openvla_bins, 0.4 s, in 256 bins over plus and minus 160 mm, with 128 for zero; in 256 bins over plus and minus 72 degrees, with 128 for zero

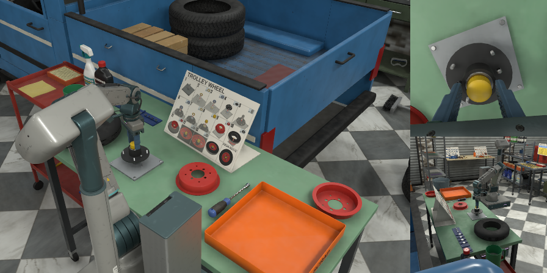R -284 27 1630, -1 82 57, -57 -47 67, 46. Base. Camera 1939, 1 -82 -57

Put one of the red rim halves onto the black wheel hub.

135 111 113 127 130 133 161 128 128 128
